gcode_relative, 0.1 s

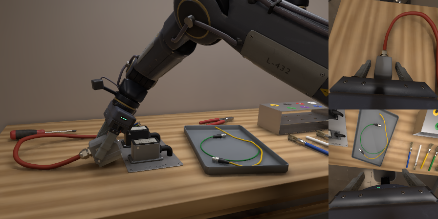R 445 -10 1122, 0 0 -100, 0 -100 0, 110. L 641 426 899, 11 51 -86, 98 -20 0, 71. Camera 19 602 1167, 83 -49 -25, -50 -86 2

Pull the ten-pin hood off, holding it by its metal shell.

T2 G91 G1 X-3.2 Y-6.7 Z15.3 A0.0 B0.0 C0.0 S77.8
